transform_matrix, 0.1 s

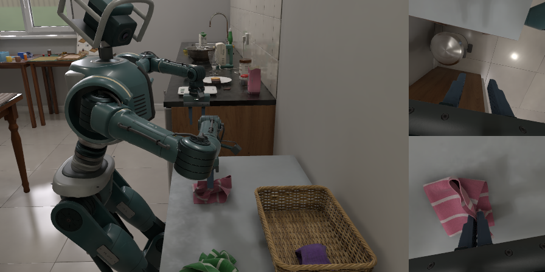R 346 -86 821, 0 7 -100, 4 -100 -7, 4. L 302 348 891, 0 0 -100, -100 1 0, 40. Base. Camera 318 -1151 1395, 1 93 -36, 100 -1 -1
right matrix: 0.999 0.039 0.003 0.346 0.039 -0.997 0.066 -0.086 0.005 -0.066 -0.998 0.821; gripper: 0.004
left matrix: -0.007 -1.000 -0.003 0.302 -1.000 0.007 -0.003 0.348 0.004 0.003 -1.000 0.891; gripper: 0.040
base: 0.000 0.000 0.000

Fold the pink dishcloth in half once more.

right matrix: 0.999 0.039 0.005 0.344 0.039 -0.994 0.099 -0.086 0.009 -0.099 -0.995 0.818; gripper: 0.006
